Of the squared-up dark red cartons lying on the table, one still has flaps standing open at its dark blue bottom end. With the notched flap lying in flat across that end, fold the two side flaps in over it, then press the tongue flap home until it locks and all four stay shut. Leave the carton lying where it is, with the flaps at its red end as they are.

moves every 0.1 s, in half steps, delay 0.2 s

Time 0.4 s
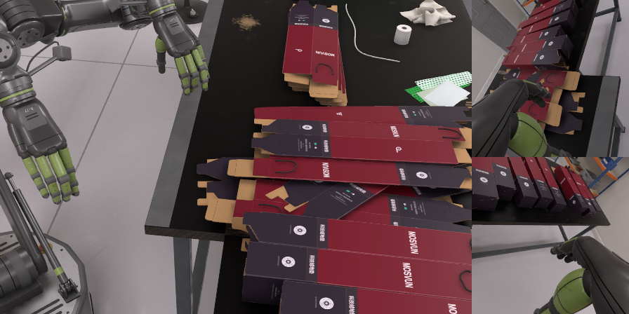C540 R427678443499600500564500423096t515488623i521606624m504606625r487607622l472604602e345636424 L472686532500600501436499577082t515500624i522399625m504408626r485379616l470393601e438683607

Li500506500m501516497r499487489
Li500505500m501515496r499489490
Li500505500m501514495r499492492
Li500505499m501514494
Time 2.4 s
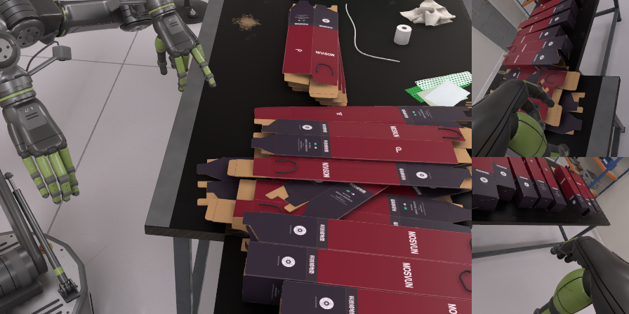C540 R427678443499600500564500423096t515488623i521606624m504606625r487607622l472604602e345636424 L471685532500600501436499577033t515492624i521417626m505472580r482356598l470392600e438683606

Lm500498496e509526477
Lm500498496e510528475
Lm500498496e510528473
Lm500497496e511528468
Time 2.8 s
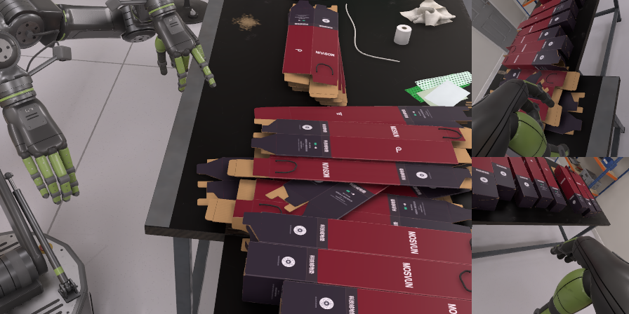C540 R427678443499600500564500423096t515488623i521606624m504606625r487607622l472604602e345636424 L471685532500600501436499577034t515492624i521417626m505469575r482356598l470392600e440688601

L500498498500498498500m500497497e509526471
L511512468496490493500m500497497e502502493
L522526434494478485500m500497497e500474516
L529534418493472481500m500497497e506462517
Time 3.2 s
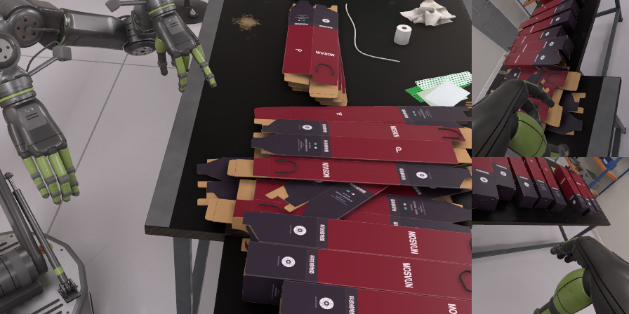C540 R427678443499600500564500423096t515488623i521606624m504606625r487607622l472604602e345636424 L472686530501600500434501575036t515492624i521417626m505466570r482356598l470392600e443694595

R498498499 L530534416491472482500m500497497e517460502
L524524432492478484500m500497497
L518516448493484487500e516446500
L514514459493488489500e514452498
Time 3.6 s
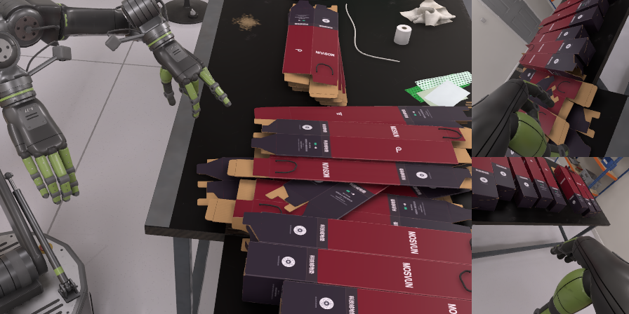C540 R427678443499600500564500423096t515488623i521606624m504606625r487607622l472604602e345636424 L479693514513599497422513562038t515492624i521417626m505462566r482356598l470392600e445686597

L513514464493486489500
L519520452493482489500
L526530431492478485500
L530536416491474482500
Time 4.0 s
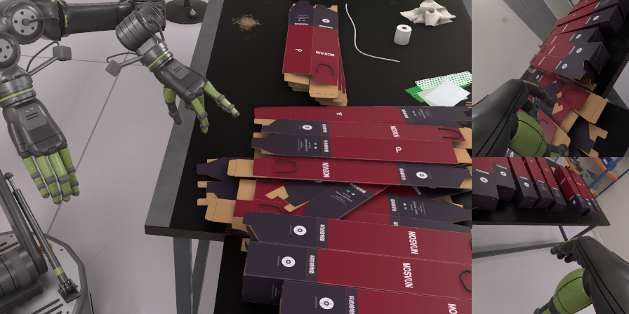C540 R427678443499600500564500423096t515488623i521606624m504606625r487607622l472604602e345636424 L483697505522597494418522552039t515492624i521417626m505460564r482356598l470392600e449678594

L530536414491474480500
L530534414491474480500
L530534416491472480500
L531536418491472480500
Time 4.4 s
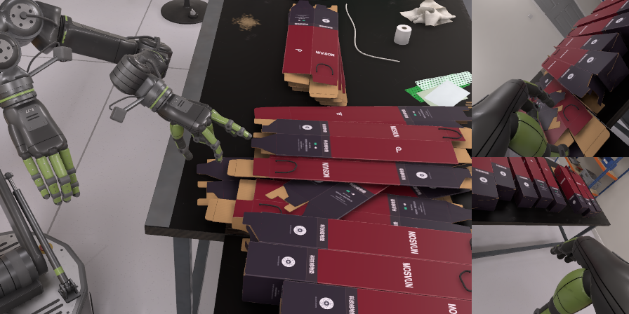C540 R427678443499600500564500423096t515488623i521606624m504606625r487607622l472604602e345636424 L490705486535593493413535535039t515492624i521417626m505460564r482356598l470392600e452697571

L532538415491472480500
L532538415491472480500
L533538417491472482500
L525530438494478485500
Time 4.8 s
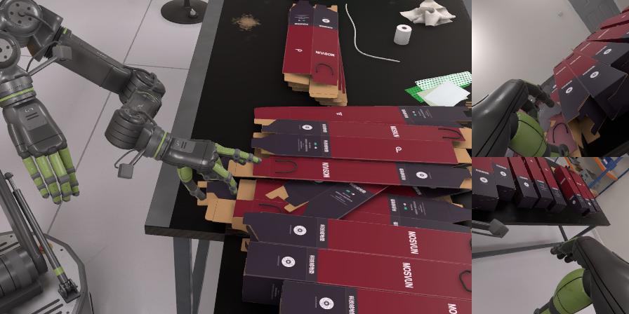C540 R427678443499600500564500423096t515488623i521606624m504606625r487607622l472604602e345636424 L498713467550587496414550513039t515492624i521417626m505460564r482356598l470392600e450706548

L511516470
hold
L500498506498500499500
hold
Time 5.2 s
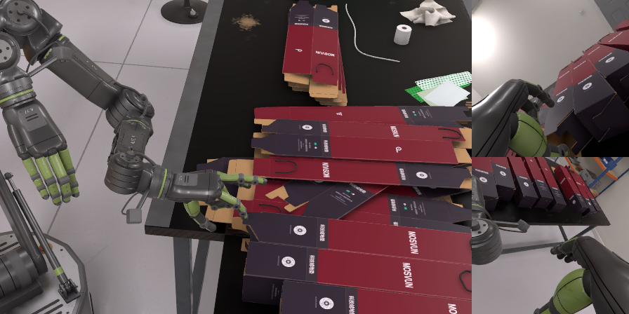C540 R427678443499600500564500423096t515488623i521606624m504606625r487607622l472604602e345636424 L503718456557582500418557501039t515492624i521417626m505460564r482356598l470392600e445709531

hold
hold
L528508497500498508500
L557516496500496516500
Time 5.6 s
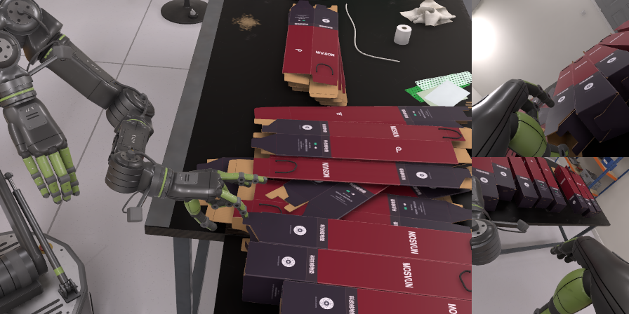C540 R427678443499600500564500423096t515488623i521606624m504606625r487607622l472604602e345636424 L503718456558582499418558501039t515492624i521417626m505460564r482356598l470392600e445709532

L569516497501496518500
L565516496501498518500
L543518497
L518518497
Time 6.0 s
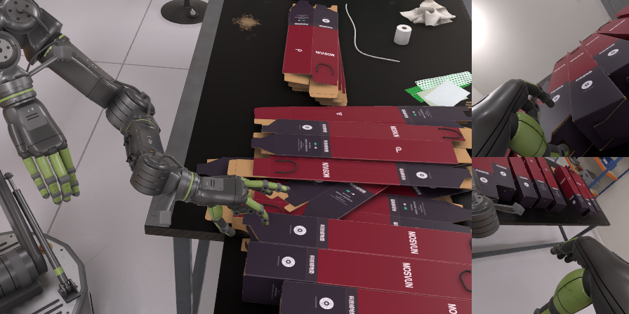C540 R427678443499600500564500423096t515488623i521606624m504606625r487607622l472604602e345636424 L515722456548588501412548499039t515492624i521417626m505460564r482356598l470392600e446705528

L506520499
L506520499500500500500
L506520500
L506518500
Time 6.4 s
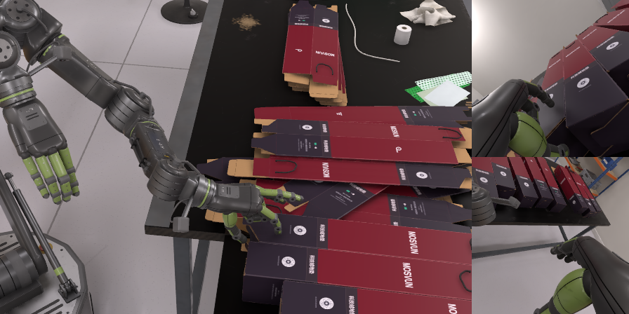C540 R427678443499600500564500423096t515488623i521606624m504606625r487607622l472604602e345636424 L519727455545589501411545499039t515492624i521417626m505460564r482356598l470392600e446704525

L504520501i500502500
Li500504500
Li500507500
L501516504i500509500
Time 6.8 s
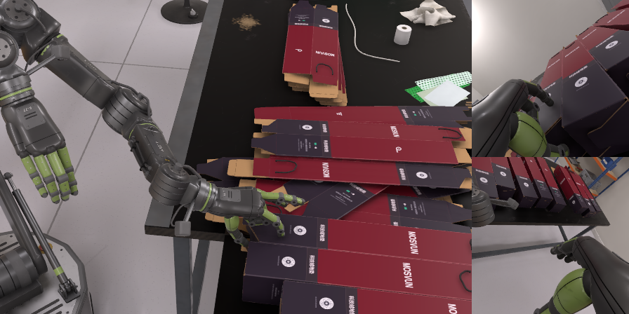C540 R427677443500600500564500423096t515488623i521606624m504606625r487607622l472604602e345636424 L520728455547588500412547499040t515492624i521415625m505460564r482356598l470392600e445704524

Li501511500
L501516504503500503500i501512500
L501520504503500495500i501512500
L499522504502502485500i501512500
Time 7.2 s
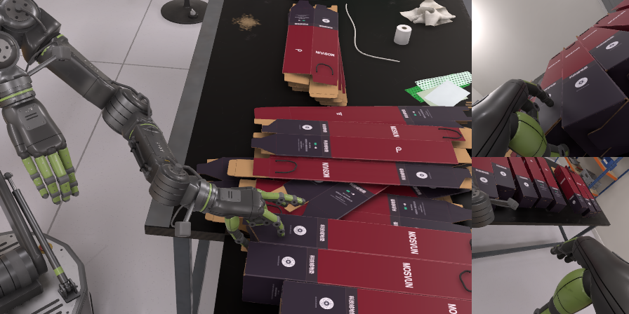C540 R427678443499600500564500423096t515488623i521606624m504606625r487607622l472604602e345636424 L521728455548588500412548499039t515492624i521416625m505460564r482356598l470392600e445704524

L499524504501502481500i501511500
L500522502501502481500i500510500
L501522504503502479500e496510509
L503524503502504477500i500508500
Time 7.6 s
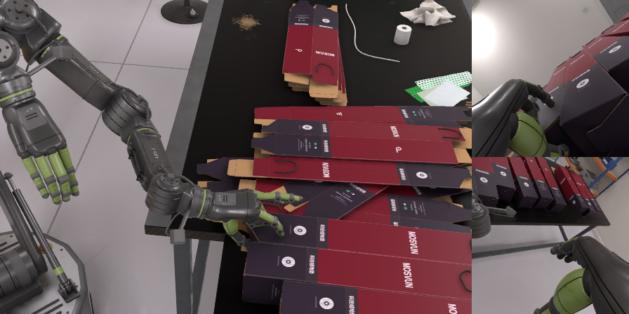C540 R427678443499600500564500423096t515488623i521606624m504606625r487607622l472604602e345636424 L521729455560580500420560499038t515492624i522418626m505460564r482356598l470392600e444707526

L503522505502504477500i499507499
L503522505502504477500i499505499
L505522505500504475500i499504499
L505522505500504477500t500498501i500504500m500499500
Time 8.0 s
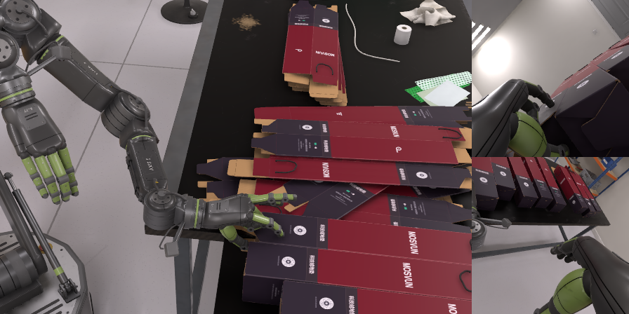C540 R427678443500600500564500423096t515488623i521606624m504606625r487607622l472604602e345636424 L522731455574567498433574502039t515492624i521418625m505460564r482356598l470392600e443709528

L503516505501504487500i501504501
L501510504501502496500t501497500i501506501
hold
Lt500501499i500504500m500501500
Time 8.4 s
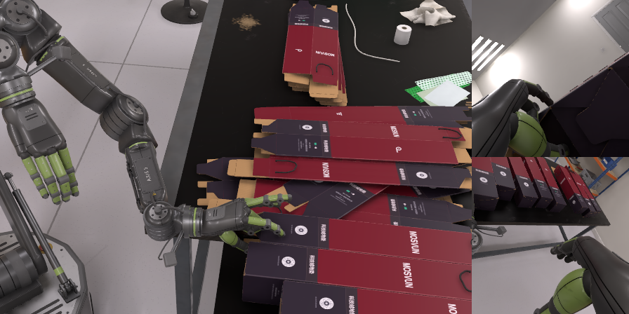C540 R427678443499600500564500423096t515488623i521606624m504606625r487607622l472604602e345636424 L523733455583556495445583503040t515492625i521415625m505459564r482356598l470392600e442711528

L502506501501498504500i500507499m500502500
L500502502502498514500t499503499i500509499
L497498503500496525500t499502500i500512499m501502500
L494496501502496531500i500513500
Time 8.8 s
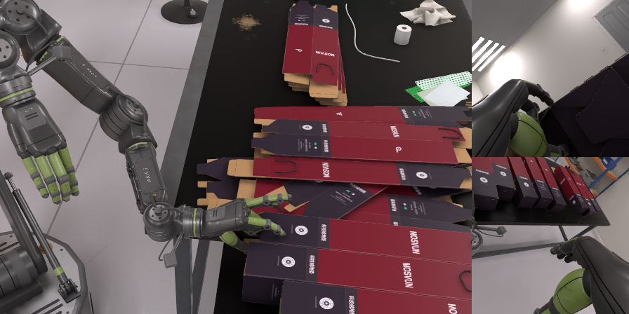C540 R427678443499600500564500423096t515488623i521606624m504606625r487607622l472604602e345636424 L523733455582556496444583503040t515492624i521414625m505460564r482356598l470392600e442711528

L494494501502496531500t500499501i499512500m500499500
L492494500502496531500i499511501
L492494500502496531500t501498500
L492490502502498531500i499511500
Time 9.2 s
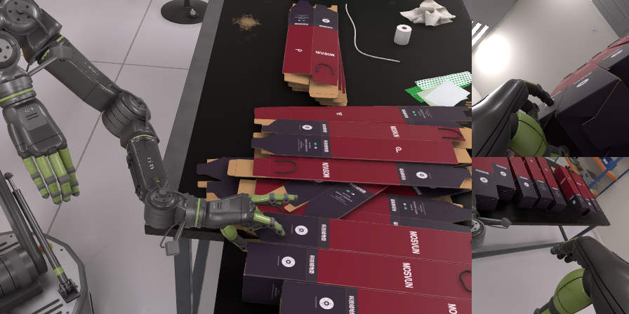C540 R427678443499600500564500423096t515488623i521606624m504606625r487607622l472604602e345636424 L522731455570572498428570501041t514494624i521416625m506461564r482356598l470392600e443709528

L492486502503502528500i499513499
L491480504503504526500i499513499
L490478502501506527500i500511499
L492476502501506527500i501504499
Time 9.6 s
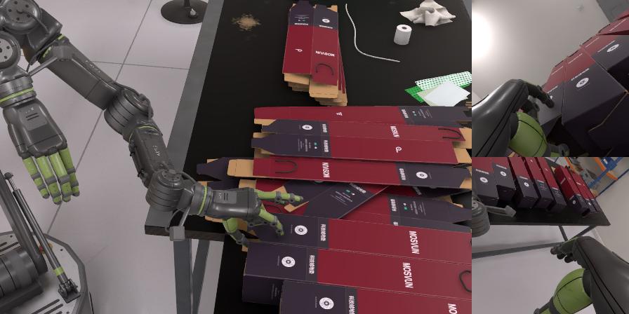C540 R427678443499600500564500423096t515488623i521606624m504606625r487607622l472604602e345636424 L521728455554584500416554502037t515492624i520420626m506460564r482356598l470392600e445706527

L495476503500506525500i502495499
L502480510502514516500i501490500e517480516
L508488515502522510500
L510492516501526506500
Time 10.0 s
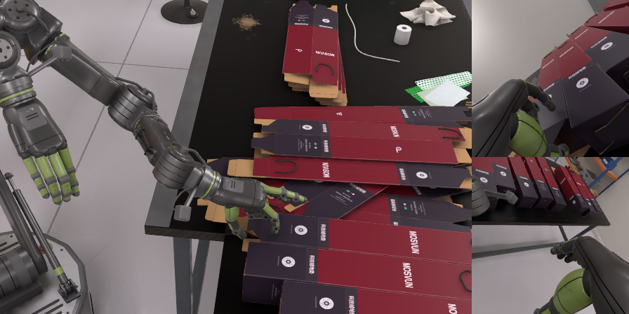C540 R427678443499600500564500423096t515488623i521606624m504606625r487607622l472604602e345636424 L519725456538593498408538507035t515492624i522423625m506460564r482356598l470392600e447703528

L510494516499528504500
L510494514499528504500
L510494514501526504500
L506506509500516502500
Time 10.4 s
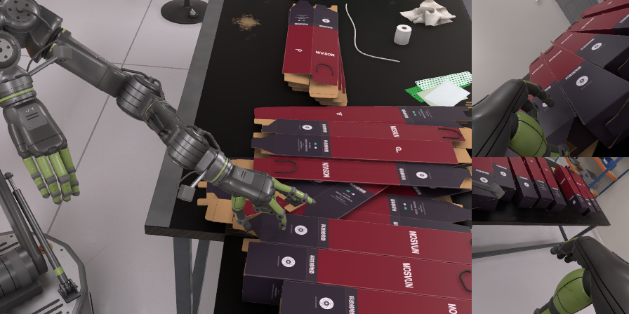C540 R427678443499600500564500423096t515488623i521606624m504606625r487607622l472604602e345636424 L522724459532594492409533526038t515492624i522417625m506460564r482356598l470392600e450701536

L503518503
L500524500
L502524500t499500500
L500524502498500490500i499500501
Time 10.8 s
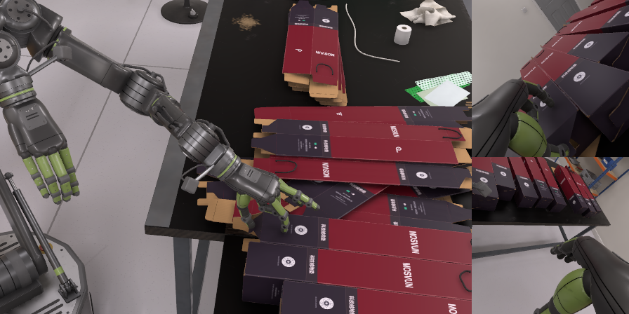C540 R427678443499600500564500423096t515488623i521606624m504606625r487607622l472604602e345636424 L524726460530595489412532534038t515492624i522417625m506460564r482356598l470392600e451701541

L500526502494498483500t499500501
L502528501493498481500i499502502
L502526501495498481500t500500501
Lt501499500i500506501
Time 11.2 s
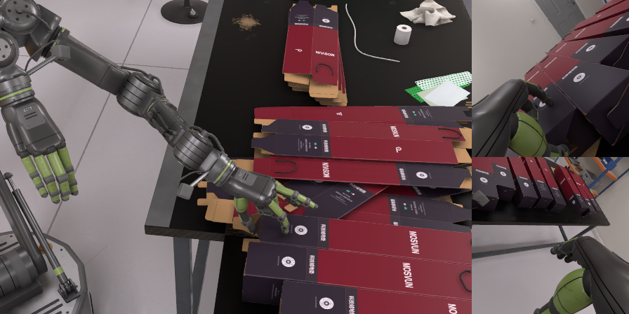C540 R427677443500600500564500423096t515488623i521606624m504606625r487607622l472604602e345636424 L524728460540590484416543532040t514492625i521415625m506460564r482356598l470392600e450704543

L500518502502500500500t501498499i500508500
Li501508499
Li501506499
L495512503503496503500i502506499
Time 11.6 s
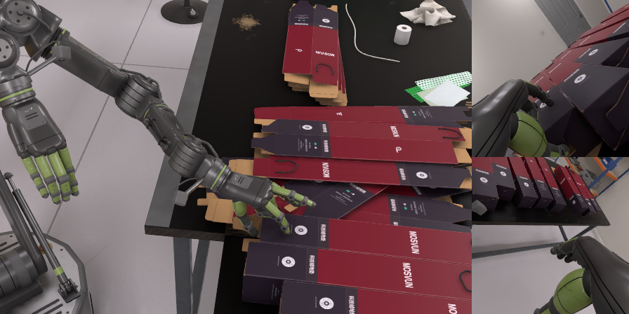C540 R427678443499600500564500423096t515488623i521606624m504606625r487607622l472604602e345636424 L524729460547586481420551532040t515492625i520415626m506460564r482356598l470392600e448708545

L475496506501490496500
L453476510497484488500i499505500
L445476510496476484500i497506500
L447486511498470484500i498500500e481524482
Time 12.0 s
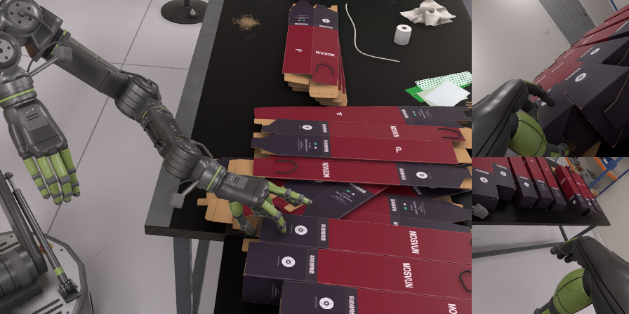C540 R428678443499600500564500423096t515488623i521606624m504606625r487607622l472604602e345636424 L522728461551585483420553528037t515491624i522418625m506460564r482356598l470392600e447709545

L449496509498468484500i500499500
L457498509498468484500i501497500
L472498505499480490500
hold
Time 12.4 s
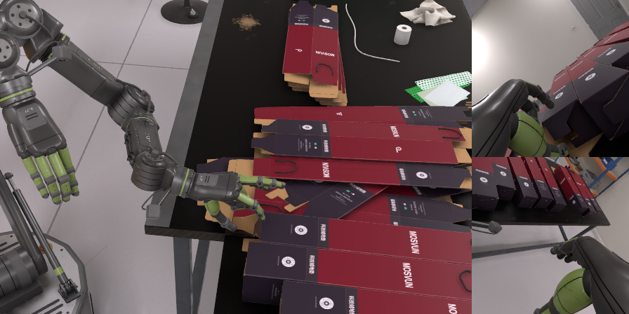C540 R427678443499600500564500423096t515488623i521606624m504606625r487607622l472604602e345636424 L511726463563578493423563509037t515491624i520419625m506460564r482356598l470392600e443715543

L496496501500498500500
hold
hold
Lt500509500i500492500m500501506l498497498
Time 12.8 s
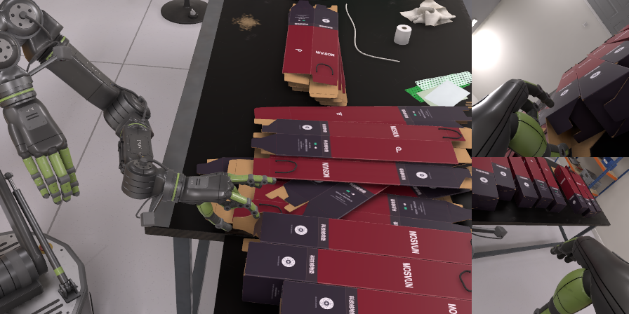C540 R427678443499600500564500423096t515488623i521606624m504606625r487607622l472604602e345636424 L509726464565576497424565504037t515491624i521417625m506460564r482356598l470392600e441717541

Li500496501m500499508
L498498500i500485498m501499508l499497498
Li501486498m500498509
Li501487498m500498509
Li500493499m499497509
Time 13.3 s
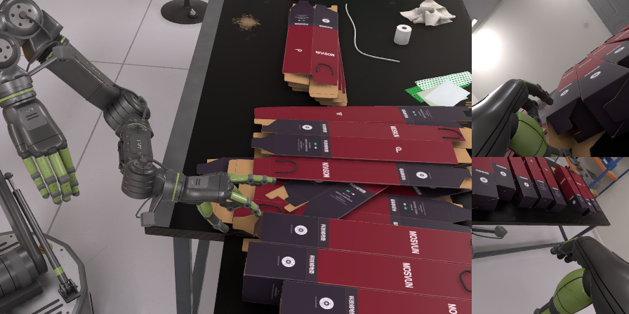C540 R427678443499600500564500423096t515488623i521606624m504606625r487607622l472604602e345636424 L509726464565576497424565504049t515499624i521410625m506460571r482356598l469389598e441717540

Li500495499m499496509
Li500495499m499496509
Li500496499m500495509
Li500496499m500494509
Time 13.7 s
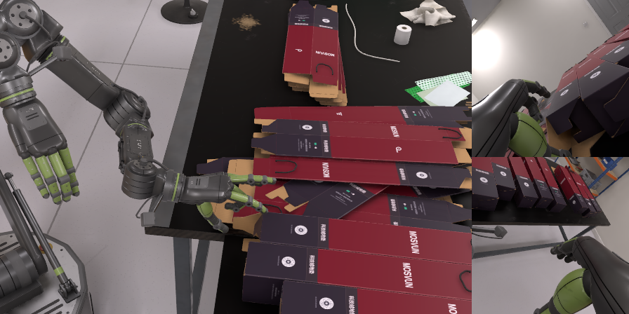C540 R427678443499600500564500423096t515488623i521606624m504606625r487607622l472604602e345636424 L509726464565576497424565504059t515500624i522396623m505457583r482356598l469388597e441717541

Li500496499m500493508
Lm500493508
Li500497499m500492508
Li500496498m500491507
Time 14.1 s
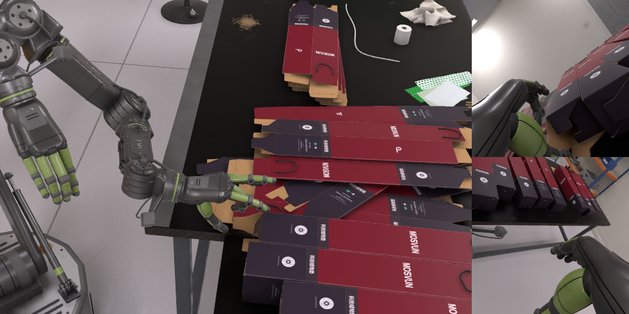C540 R427678443499600500564500423096t515488623i521606624m504606625r487607622l472604602e345636424 L509726464565576497424565504065t515500624i522390622m505450595r482356598l469388597e441717541

Lm500490507
Lm500490506
Lm500489506
Lm500489505
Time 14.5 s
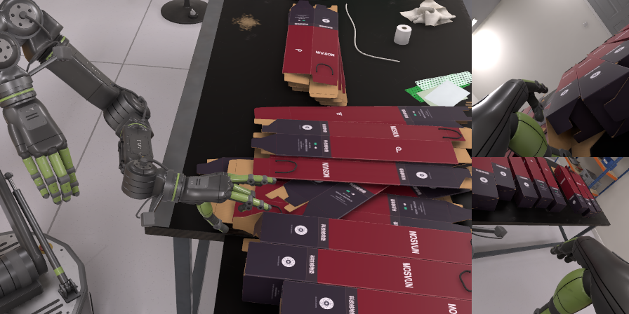C540 R427678443499600500564500423096t515488623i521606624m504606625r487607622l472604602e345636424 L509726464565576497424565504073t515500624i522385620m505439604r482356598l469388597e441717541

Li500500501m500488505
Lm500487504
Lm500487503
Li500499500m500488502
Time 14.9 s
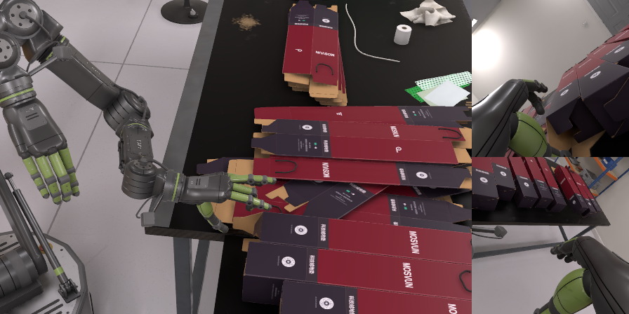C540 R427678443499600500564500423096t515488623i521606624m504606625r487607622l472604602e345636424 L509726464565576497424565504081t515500624i522384620m505425612r482356598l469388597e441717541

Lm500491503
Lm500494502
Lm500495502
Lm500495502
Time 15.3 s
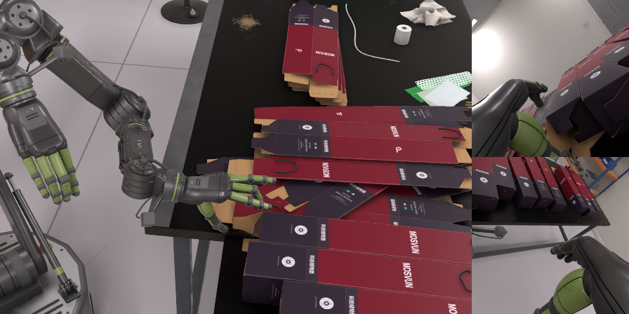C540 R427678443499600500564500423096t515488623i521606624m504606625r487607622l472604602e345636424 L509726464565576497424565504089t515500624i522384620m505409616r482356598l469388597e441717541

Lt499501500m500496502
Lm500496502
Lt499502500m500496502
Lt500502500m499496502
Lt500502500m499496502
Lt500503500m500496502
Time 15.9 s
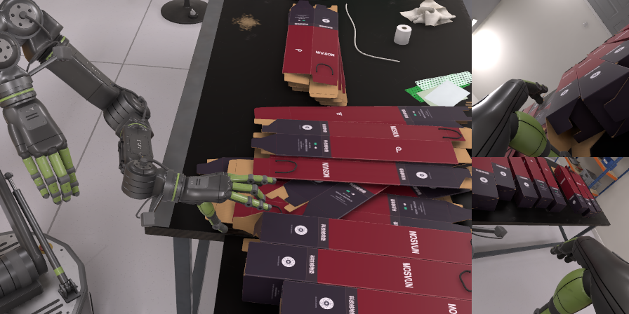C540 R427678443499600500564500423096t515488623i521606624m504606625r487607622l472604602e345636424 L509726464565576497424565504095t514502624i522385620m505399621r482356598l469388597e441717541

Lm500495501
L498500500t500502500m500495501
L506514500500500498500m500495501
L516530500t500501500m500495501
L522538498500500498500m500495500
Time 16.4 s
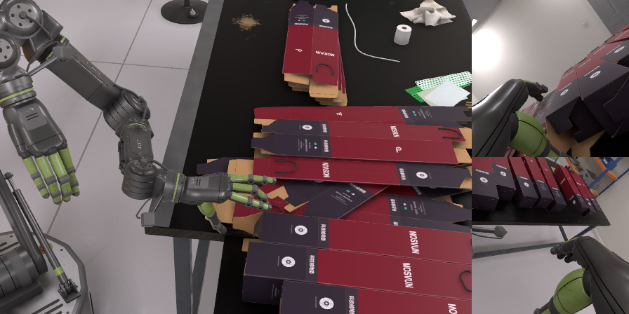C540 R427678443499600500564500423096t515488623i521606624m504606625r487607622l472604602e345636424 L510726464565576497425565504096t515506624i522385620m504392623r482356598l469388597e441717541

L520536499500500498500m500494500
L512526499m500494500
L504514499
L500510500
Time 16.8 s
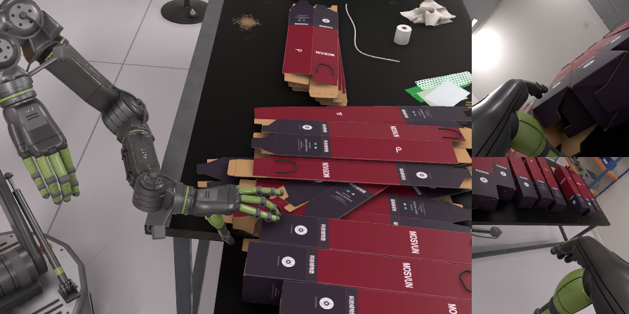C540 R427678443499600500564500423096t515488623i521606624m504606625r487607622l472604602e345636424 L515735464566575497425566504096t515507624i522385620m504384623r482356598l469388597e440717540

L500514502t501504499
L502518501t506505499
L502524501
Lt507506499
